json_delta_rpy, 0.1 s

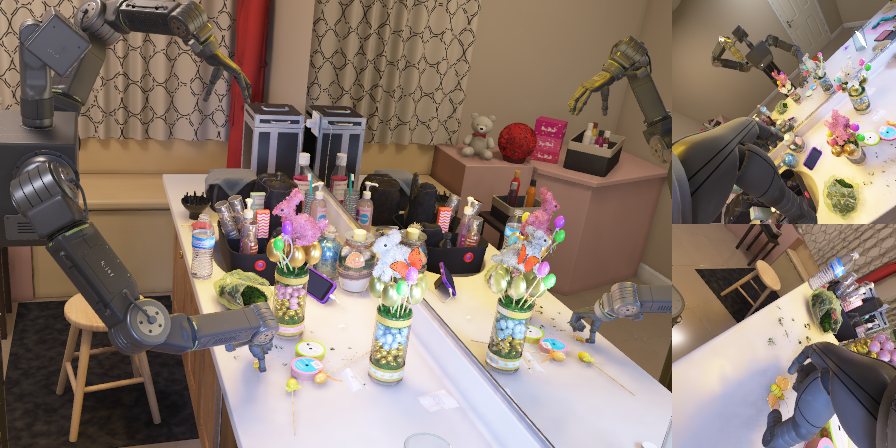R 532 -129 10, 24 0 -97, -1 100 -1, 31, tips 13 9 91, 13 69 91, 5 36 63, -8 34 55, -18 33 50. L 470 130 599, 0 0 -100, -100 0 0, 81, tips 13 10 103, 18 -89 104, 3 -90 105, -11 -90 102, -24 -88 86. Camera 157 -1580 978, 32 87 -36, 95 -30 10

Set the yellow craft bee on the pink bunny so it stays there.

{"right": {"position": {"x": -0.6, "y": -0.3, "z": -1.2}}}
